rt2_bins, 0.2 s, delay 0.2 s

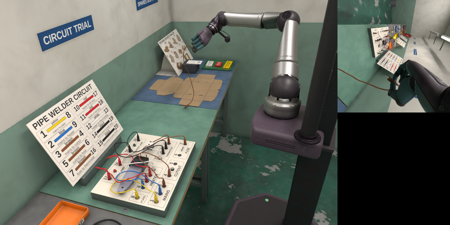R 570 -198 1146, 75 28 -60, -34 94 0, 0, tips 19 35 106, 19 55 108, 6 44 66, -10 42 59, -21 41 53. Base. Camera -59 1083 1591, 46 -73 -50, -86 -50 -7

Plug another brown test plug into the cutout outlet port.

0 128 129 139 128 128 128 255 128 128 128 128 128 128 128 128 128 128 128 128 128 128 129 128 128 128
